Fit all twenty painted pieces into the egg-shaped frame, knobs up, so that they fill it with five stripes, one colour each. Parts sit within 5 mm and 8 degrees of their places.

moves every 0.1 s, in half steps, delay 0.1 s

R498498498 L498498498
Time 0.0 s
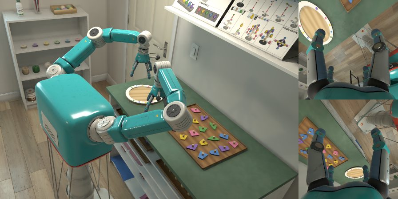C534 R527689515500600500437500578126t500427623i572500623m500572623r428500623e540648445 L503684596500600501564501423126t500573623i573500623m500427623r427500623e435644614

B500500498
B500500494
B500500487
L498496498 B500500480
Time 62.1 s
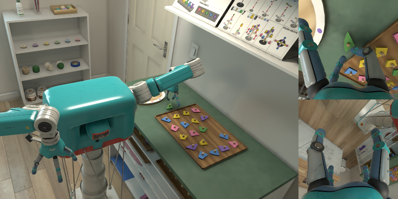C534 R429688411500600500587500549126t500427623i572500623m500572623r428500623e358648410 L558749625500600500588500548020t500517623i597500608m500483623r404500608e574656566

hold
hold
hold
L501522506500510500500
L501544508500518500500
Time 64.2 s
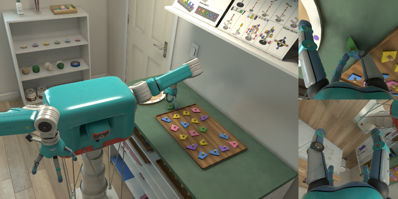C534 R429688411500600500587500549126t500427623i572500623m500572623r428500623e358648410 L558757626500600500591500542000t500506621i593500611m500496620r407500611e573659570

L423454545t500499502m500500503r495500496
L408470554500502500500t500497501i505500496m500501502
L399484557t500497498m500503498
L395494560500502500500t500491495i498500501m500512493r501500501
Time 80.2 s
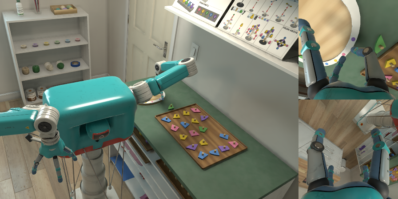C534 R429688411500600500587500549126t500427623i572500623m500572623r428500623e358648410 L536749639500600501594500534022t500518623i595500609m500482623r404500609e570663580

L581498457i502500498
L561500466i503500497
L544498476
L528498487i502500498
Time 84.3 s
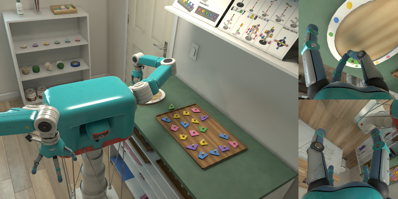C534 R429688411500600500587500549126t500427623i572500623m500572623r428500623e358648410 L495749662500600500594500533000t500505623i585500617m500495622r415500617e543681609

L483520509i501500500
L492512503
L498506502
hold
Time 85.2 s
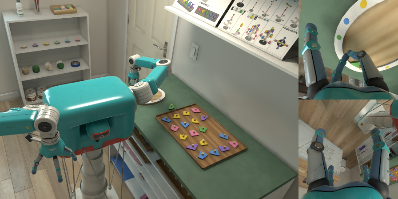C534 R429688411500600500587500549126t500427623i572500623m500572623r428500623e358648410 L490754664499600500594500533000t500505623i587500616m500495622r414500616e538684612

L542474476t500511501i507500494m500489501r491500493
L561478466t500512501i505500496m500487501
L581486455i508500493m500490501
L596490446t500504500i507500494r496500497
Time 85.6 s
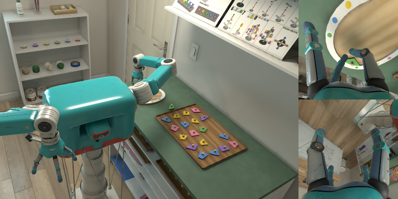C534 R429688411500600500587500549126t500427623i572500623m500572623r428500623e358648410 L499750659500600500594500533013t500514623i591500613m500488623r407500611e547680607

L605494440i503500497
L609498439i501500499
L612498437500500498500t500499500
L614498436
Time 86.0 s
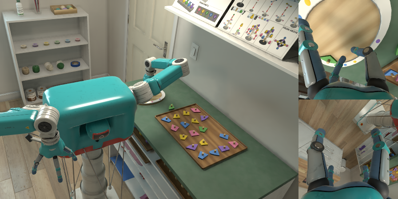C534 R429688411500600500587500549126t500427623i572500623m500572623r428500623e358648410 L518749649499600500594500533022t500518623i596500609m500482623r403500608e563671592

L612498437
L611498439
L596498448m500501500
L581498455
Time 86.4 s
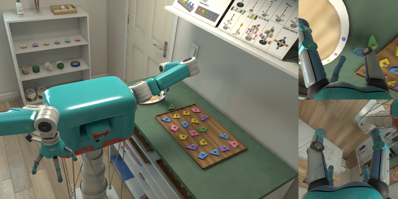C534 R429688411500600500587500549126t500427623i572500623m500572623r428500623e358648410 L543749635500600501594500533021t500517623i596500609m500482623r403500608e571660575

L559498467
L544500476
L530500484
L517498493
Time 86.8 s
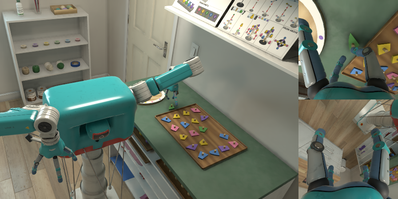C534 R429688411500600500587500549126t500427623i572500623m500572623r428500623e358648410 L560749626500600500594500533020t500517623i596500609m500483623r403500608e573655567

L508498497
hold
hold
hold
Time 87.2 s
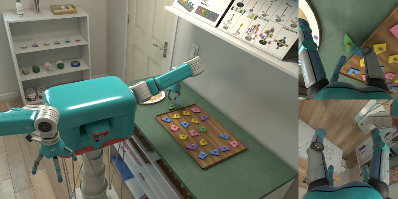C534 R429688411500600500587500549126t500427623i572500623m500572623r428500623e358648410 L562749624500600500594500533020t500517623i596500609m500483623r403500608e573654566

L500520502500492500500
L503540504500484500500
L503540504500486500500
L500530502
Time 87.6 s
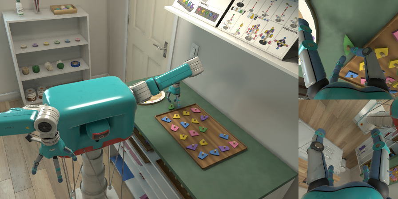C534 R429689411500600500587500549126t500427623i572500623m500572623r428500623e358648410 L562754625500600500592500538020t500517623i596500609m500483623r403500608e573656568

L500524500
L500520500t500496500m500504500
L500514500t500495500m500505500
L500506500t500495500m500505500
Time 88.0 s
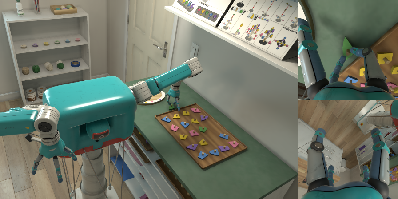C534 R429688411500600500587500549126t500427623i572500623m500572623r428500623e358648410 L562760625500600500591500541018t500515623i596500609m500484623r403500608e573658571

L500500500t500495500m500505500
Lt500495500m500505500
Lt500495500m500505500
Lt500495500m500506500
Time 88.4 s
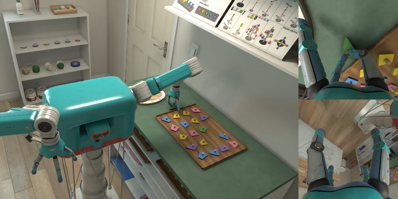C534 R429688411500600500587500549126t500427623i572500623m500572623r428500623e358648410 L562761625500600500591500541006t500509623i596500609m500490624r403500608e573658572

L498496502t500499499m500503499
L496484503t500495497i498500501m500508495r501500501
L493468505t500495496i496500503m500509494r503500503
L478454512t500493497i495500504m500510495r504500504
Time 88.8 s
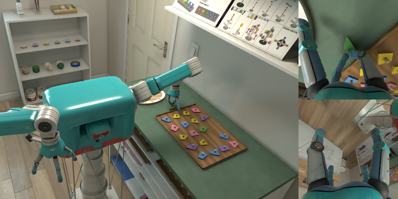C534 R429688411500600500587500549126t500427623i572500623m500572623r428500623e358648410 L562759625500600500591500541000t500506622i595500609m500494622r404500609e573658571

L461446519498502500500t500493497i496500503m500509496r505500504
L439448534t500493497i496500503m500510495r505500504
L419458547500502500500t500499501i504500496m500501501r496500497
L404474554500504500500t500497498i504500497m500506497r494500495
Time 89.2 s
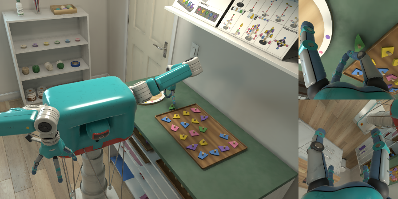C534 R429689411500600500587500549126t500427623i572500623m500572623r428500623e358648410 L552748630500600500592500540000t500504622i590500613m500495622r411500615e572657570

L395488558500504500500t500491495i500500501m500513492r496500497
L393496560500504500500t500496498i496500503m500506497r503500502
L393498560500504500500i495500504m500505498r504500503
L391498561500504500500t500497498i495500504m500504498
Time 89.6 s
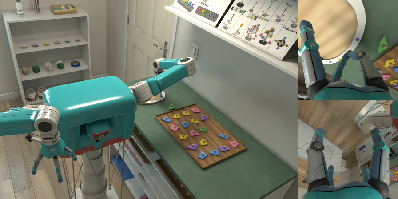C534 R429688411500600500587500549126t500427623i572500623m500572623r428500623e358648410 L532746641500600500593500538000t500505623i593500612m500496622r407500612e568665584

L391498561500504500500t500497498i496500503r502500502
L393502560500504500500r502500502
L397506558502504500500i499500501r502500501
L409514549t500497498i499500500r499500499
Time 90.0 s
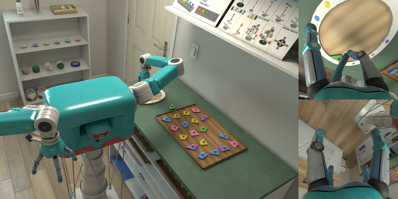C534 R429688411500600500587500549126t500427623i572500623m500572623r428500623e358648410 L506747656500600499594500534000t500505623i587500616m500495623r411500615e555675601

L426522540
L450526527500502502500i501500499r496500497
L469526518i501500500
L483520509m500504498
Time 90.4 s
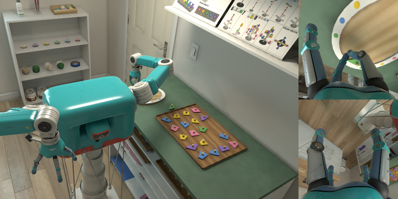C534 R429688411500600500587500549126t500427623i572500623m500572623r428500623e358648410 L492751663500600500594500533000t500505623i587500616m500495623r413500616e541683610

L492512503i499500501
L498506502i502500499
Li503500498m500503498
Lt500498499
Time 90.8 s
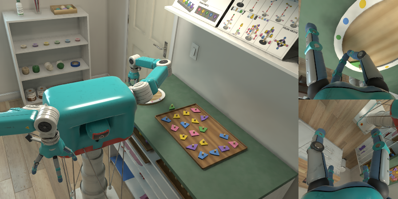C534 R429688411500600500587500549126t500427623i572500623m500572623r428500623e358648410 L490754664500600500594500533000t500505623i588500615m500495623r411500615e538685612

hold
hold
L511488494t500499498i501500499m500502498r497500498
L524478487t500505500i503500497m500496500r497500497
L542474476t500511500i504500496m500489500r497500497
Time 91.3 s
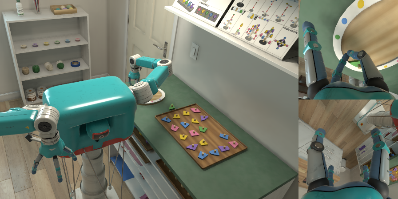C534 R429688411500600500587500549126t500427623i572500623m500572623r428500623e358648410 L492753663500600500594500533000t500506622i590500614m500495622r410500614e539684611

L561478464t500512501i506500495m500487501r495500496
L581486455r494500495
L598492447
L607494442t500501500
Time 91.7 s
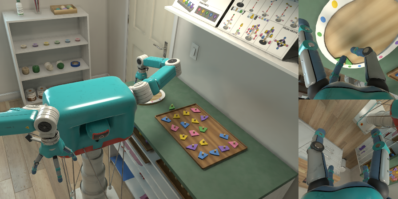C534 R429688411500600500587500549126t500427623i572500623m500572623r428500623e358648410 L507749655500600500594500533021t500518623i596500608m500483623r404500609e551678604

L611496439m500499500
L612498437t500499500m500501500
L614498436500500498500m500501500
L614498436
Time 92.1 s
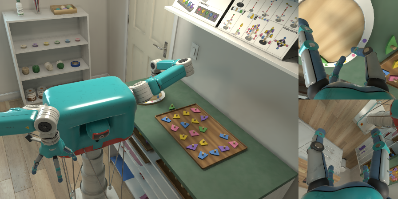C534 R429688411500600500587500549126t500427623i572500623m500572623r428500623e358648410 L531749642500600500594500533022t500518623i597500608m500482623r405500610e566668588

L611498439
L598498447
L581498457
L563500466
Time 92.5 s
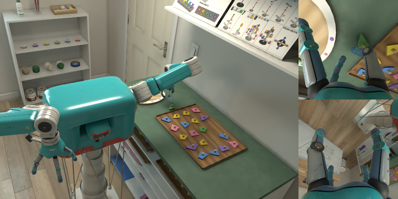C534 R429688411500600500587500549126t500427623i572500623m500572623r428500623e358648410 L553749630500600501594500533021t500517623i597500608m500483623r405500610e572658572

L546498475
L528498485
L515498493
L508500497
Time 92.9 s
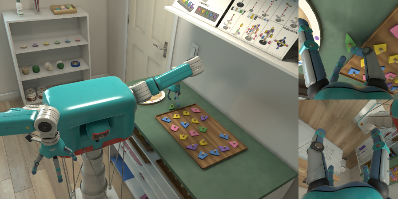C534 R429688411500600500587500549126t500427623i572500623m500572623r428500623e358648410 L562749625500600501594500533021t500517623i597500608m500483623r405500610e573654566

hold
L500498500
hold
hold
L501518504498486500500
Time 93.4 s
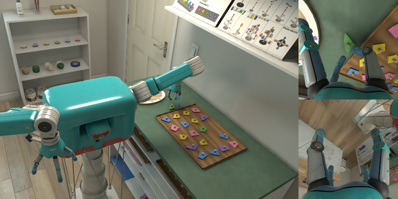C534 R429688411500600500587500549126t500427623i572500623m500572623r428500623e358648410 L563749625500600500594500533021t500517623i597500608m500483623r405500610e573654566

L503536506498474500500
L501536506500478500500
L500528502
L500524500
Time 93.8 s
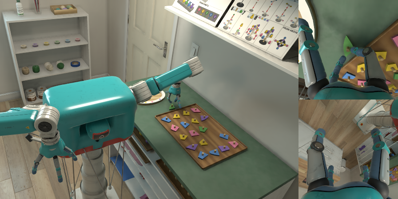C534 R429688411500600500587500549126t500427623i572500623m500572623r428500623e358648410 L563756625500600500589500545021t500517623i597500608m500483623r405500610e573656569

L500522500t500496500m500504500r499500499
L500514502t500495500m500505500
L498506500t500495500
L498500500t500495500m500505500
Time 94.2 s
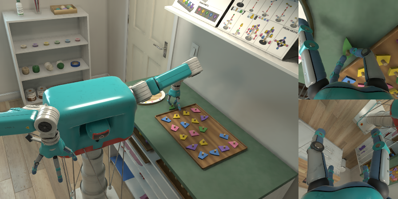C534 R429688411500600500587500549126t500427623i572500623m500572623r428500623e358648410 L563760625500600500589500545016t500514623i597500608m500485623r405500610e572658572

Lt500495500m500505500
Lt500495500m500505500
Lt500495500m500505500
Lt500495500m500506500
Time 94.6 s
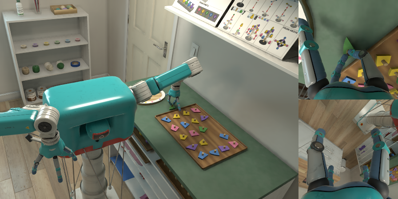C534 R429688411500600500587500549126t500427623i572500623m500572623r428500623e358648410 L563760625500600500589500545004t500508623i597500608m500491623r405500610e572658572

Lt500495500m500506500
Lt500497499m500505498
L500496500t500493496i498500502m500511494r501500500
L498484502t500491494i494500505m500515490r504500503
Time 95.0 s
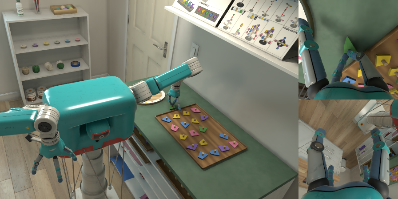C534 R429688411500600500587500549126t500427623i572500623m500572623r428500623e358648410 L563760625500600500589500545000t500505624i597500608m500494624r405500610e572658572

L493468505t500492495i493500505m500512492r506500505
L478454512t500491495i494500505m500513492r504500503
L459448522500502500500i495500504m500514492r502500501
L435452534t500490494i494500504m500515491
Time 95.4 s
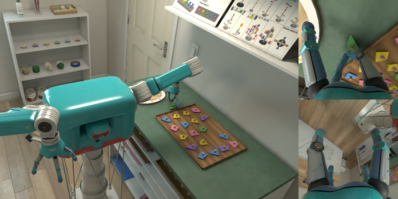C534 R429689411500600500587500549126t500427623i572500623m500572623r428500623e358648410 L560753627500600500589500545000t500503623i590500614m500495623r412500616e573657570

L417460546500502500500t500489493i496500503m500517489r502500501
L402474555500502500500t500488492m500518488r505500503
L395488558500504500500t500491495i495500503m500515491r506500503
L393496558500504500500t500498498i497500502m500505497r506500503
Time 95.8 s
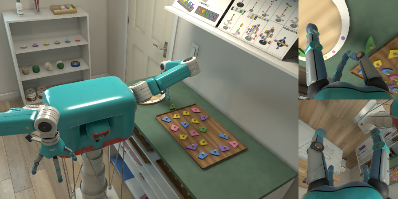C534 R429688411500600500587500549126t500427623i572500623m500572623r428500623e358648410 L541746637500600500590500543000t500503623i586500617m500495623r415500617e571660576

L391498559500504500500i500500499r504500502
L391498559500504500500t500498498i502500498m500504497r499500500
L389500559500504500500i503500498r497500498
L391502559i501500499r496500498
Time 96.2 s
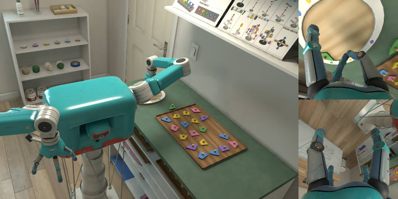C534 R429688411500600500587500549126t500427623i572500623m500572623r428500623e358648410 L518746649500600500591500541000t500504623i584500617m500495623r419500619e562670593

L394506556500502500500t500498498i501500500r496500498
L407514550r497500498
L426522540502502500500i501500499r498500499
L450526527i502500498m500504498
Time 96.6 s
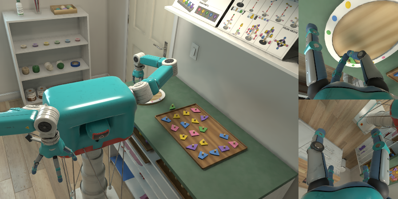C534 R429688411500600500587500549126t500427623i572500623m500572623r428500623e358648410 L496748660500600499592500539000t500505622i586500617m500495623r415500617e546680607

L469526518i503500497
L483520509i500500499
L492514503
Li499500501
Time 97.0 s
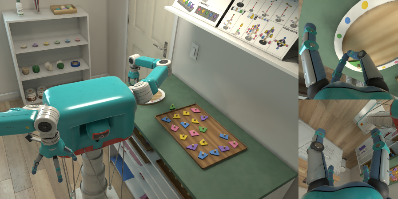C534 R429688411500600500587500549126t500427623i572500623m500572623r428500623e358648410 L490754664501600500592500539000t500505622i587500615m500495623r414500616e538684612

L500502500r500500499
hold
hold
Lr499500500
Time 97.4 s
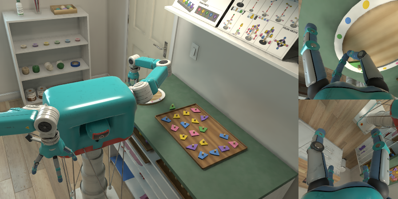C534 R429688411500600500587500549126t500427623i572500623m500572623r428500623e358648410 L490754664501600500592499539000t500505622i587500616m500495623r414500616e538685612

hold
L502496500t500498499
L511486494t500502500i502500499m500499499r498500499
L524478487t500509501i507500495m500492501r494500495
L542476476t500514501i509500493m500487501r493500494
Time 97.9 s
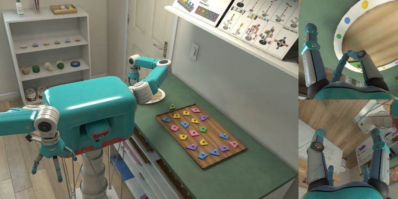C534 R429688411500600500587500549126t500427623i572500623m500572623r428500623e358648410 L491754664501600500592499539000t500505622i587500616m500495623r413500616e539684611

L563480466m500487501r496500497
L583486456498502502500t500507500m500492500r496500497
L598490447t500502500m500496500r497500497
L607494442m500499500r497500497
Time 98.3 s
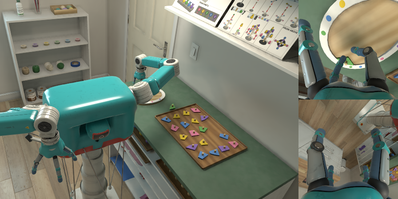C534 R429688411500600500587500549126t500427623i572500623m500572623r428500623e358648410 L504750657500600500592500538022t500518623i595500609m500483623r408500613e551678604

L613496439t500499500r497500497
L615498438r496500496
L617498438500502498500
L617498440t500499500m500501500
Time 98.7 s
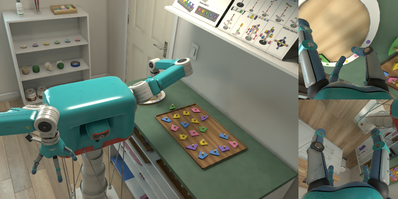C534 R429688411500600500587500549126t500427623i572500623m500572623r428500623e358648410 L525749645499600500593500538023t500518623i596500609m500482623r408500613e566668588

L613498441
L598498447
L581498457
L561500468
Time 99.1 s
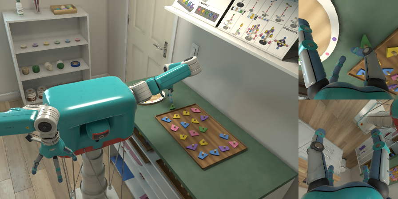C534 R429688411500600500587500549126t500427623i572500623m500572623r428500623e358648410 L552749631500600500593500537022t500517623i596500609m500482623r408500612e572657572

L547500477
L530498486
L517498493
L506498497
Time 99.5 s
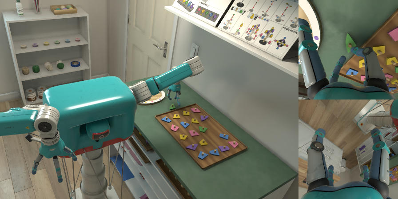C534 R429688411500600500587500549126t500427623i572500623m500572623r428500623e358648410 L563749626500600500593500537021t500517623i596500609m500483623r408500612e573654567

L502498498
hold
hold
hold
L501520504500496500500
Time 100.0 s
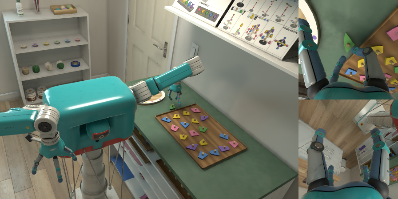C534 R429688411500600500587500549126t500427623i572500623m500572623r428500623e358648410 L564749625500600500593500537021t500517623i596500609m500483623r408500612e573654566

L501540504500492500500
L501540504
L500528502500498500500
L500522500
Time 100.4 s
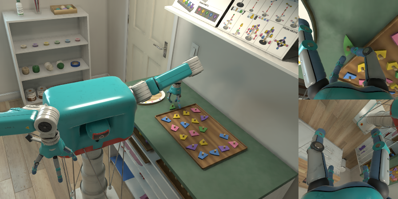C534 R429688411500600500587500549126t500427623i572500623m500572623r428500623e358648410 L564756625500600500592500540021t500517623i596500609m500483623r408500612e573656570

L500522500t500496500m500504500
L500516500t500495500m500505500
L498506502
Lt500495500m500505500
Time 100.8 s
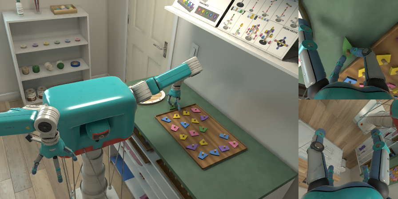C534 R429688411500600500587500549126t500427623i572500623m500572623r428500623e358648410 L564760625500600500591500541017t500515623i596500609m500485623r408500612e572658572

L500498500t500495500m500505500
Lt500495500m500505500
Lt500495500m500505500
Lt500495500m500505500
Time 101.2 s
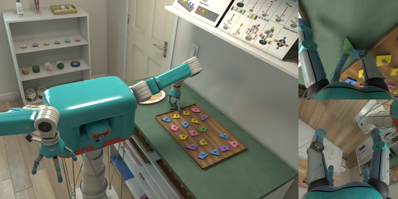C534 R429688411500600500587500549126t500427623i572500623m500572623r428500623e358648410 L564761625500600500591500541006t500509623i596500609m500490623r408500612e572658572

L498496500t500498500m500501499
L496484503t500497497i499500501m500507495r496500497
L493468505t500496496i496500503m500509494r498500499
L478452512t500494496i495500504m500510495r501500500
